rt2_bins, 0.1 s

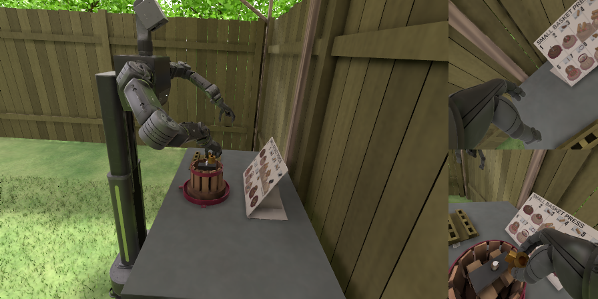R 371 -73 231, -14 31 -94, 91 42 0, 25, tips 13 19 104, 20 55 105, 5 58 105, -9 35 47, -18 35 43. L 430 335 301, 0 0 -100, -100 0 0, 66, tips 13 1 104, 20 -79 105, 5 -78 105, -8 -34 55, -18 -33 50. Base. Camera 438 -1118 715, -1 92 -39, 100 3 5

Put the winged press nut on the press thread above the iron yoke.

0 124 134 126 128 128 131 223 128 128 128 128 128 128 128 128 128 128 128 128 128 128 128 128 128 128 128 128 128 45 128 128 128 128 128 128 128 128 128 128 128 128 128 128 128 128 128 128
